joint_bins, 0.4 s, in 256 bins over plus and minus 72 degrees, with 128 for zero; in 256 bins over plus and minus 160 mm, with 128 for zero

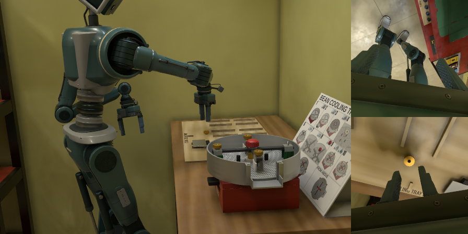R joints 70 9 -85 64 -109 84 55, 526 -26 86, 0 -1 -100, 1 -100 1, 34. L joints -22 14 -12 135 22 -105 50, 227 156 37, 0 -24 -97, 44 -87 22, 110. Torso joints 485. Base. Camera -527 -1516 549, 50 83 -24, 85 -52 -5

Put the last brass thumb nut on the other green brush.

127 127 128 126 128 127 127 79 128 128 128 128 128 128 128 255 128 128 128 128
